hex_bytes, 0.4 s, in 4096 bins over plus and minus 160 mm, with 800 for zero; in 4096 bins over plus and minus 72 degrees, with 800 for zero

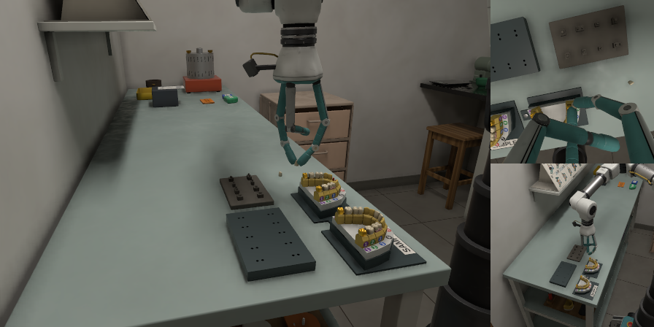R 94 227 616, 2 100 0, 48 -1 88, 34, tips 0 54 154, 7 5 200, -7 4 200. Base. Camera 311, 0 36 93, 100 1 0

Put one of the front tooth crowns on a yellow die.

5A87BD8688047F05F2D34800800800800800800800800800800800800
